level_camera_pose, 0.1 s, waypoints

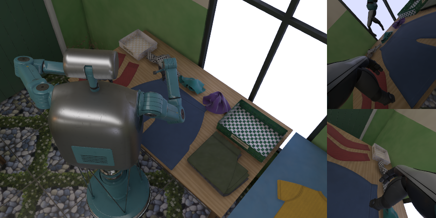R 31 1360 1222, 0 100 0, -21 0 98, 61, tips 16 11 125, 21 85 126, 4 89 125. L -317 1373 1124, 0 100 0, -80 0 -60, 72, tips 15 -3 125, 21 -92 126, 4 -90 125. Base. Camera 1538, 2 82 58, 100 -3 0
R508840556500600500479500598061t500500500i500500500m500500500 L421843531500600500420500440072t500500500i500500500m500500500 B500500500

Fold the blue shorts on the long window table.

R509842559500600500476500597064t500498499i500500499m500498500 L421845530500600500413500451067t500497500i500504500m500503500 B500501500
